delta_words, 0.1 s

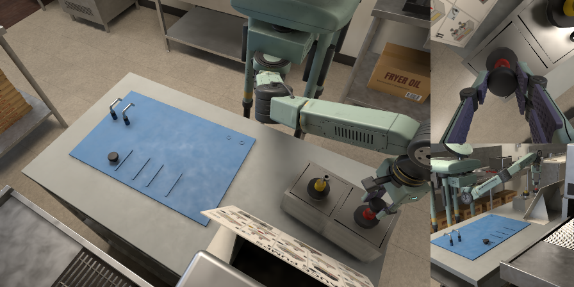R 357 661 284, 0 100 -1, -17 1 99, 35. Base. Camera 1774, -4 81 59, 100 5 0

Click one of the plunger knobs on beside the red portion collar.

R down 11 near 2 tipaway 1 close 9 B500500500
